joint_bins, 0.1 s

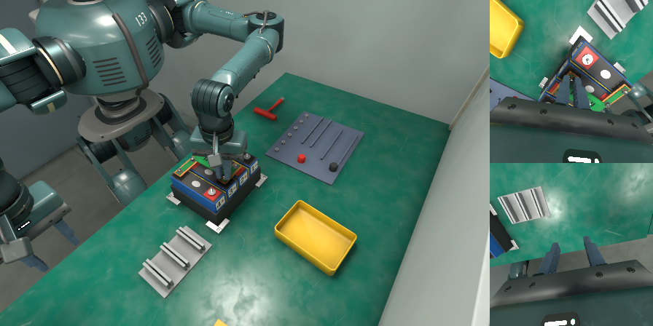R joints 102 75 -90 109 -83 100 -150, 400 -372 992, 0 0 -100, 8 -100 0, 46. L joints 91 8 -89 82 -89 91 -166, 458 -33 928, 0 0 -100, -87 -49 0, 9. Torso joints 349. Base. Camera 791 -312 1425, -47 49 -73, 76 65 -4

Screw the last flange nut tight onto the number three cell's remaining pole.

128 128 128 128 128 128 128 106 128 129 128 129 128 128 128 56 128 128 128 128
